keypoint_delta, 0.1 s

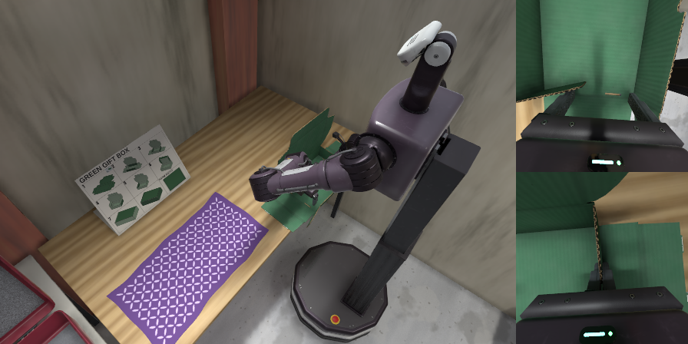R 395 1275 1130, -29 92 27, 68 0 73, 3. L 231 1247 893, 13 98 13, 72 0 -69, 100. Base. Camera 2073, 1 77 64, 100 -1 0

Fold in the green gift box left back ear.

R499510502498500495505500501 L514500524493501492493502492 B500500500
